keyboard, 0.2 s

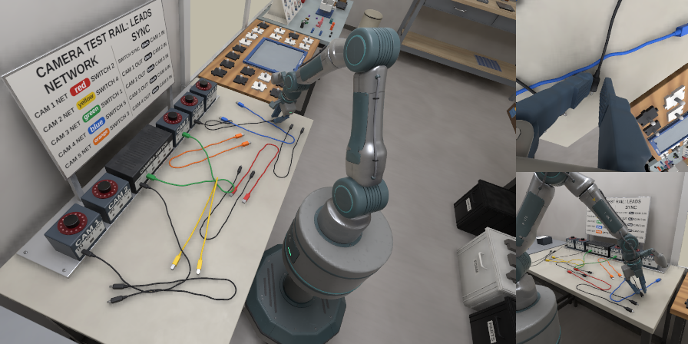R 222 812 1060, -12 94 32, -34 -34 88, 16. Base. Camera 842, 13 74 66, 99 -17 0

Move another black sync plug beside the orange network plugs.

> a3 f8 w1
